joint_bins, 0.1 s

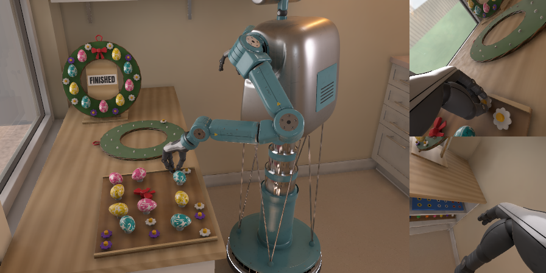R joints 30 17 -14 133 13 -115 24, 442 -203 201, 0 0 -100, 100 0 0, 96, tips 15 -12 123, 21 106 124, 4 106 125. L joints -49 12 45 129 47 -46 -8, 195 476 31, 8 3 -100, -95 -31 -9, 6, tips 14 -34 125, 25 -57 127, 6 -53 124. Torso joints 332. Base. Camera -621 1267 719, 58 -69 -44, -77 -64 -1

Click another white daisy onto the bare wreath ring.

128 128 128 128 128 128 128 255 128 128 128 128 128 128 128 128 128 129 133 132 133 128 120 134 0 128 128 128 128 128 128 128 128 128 128 128 128 128
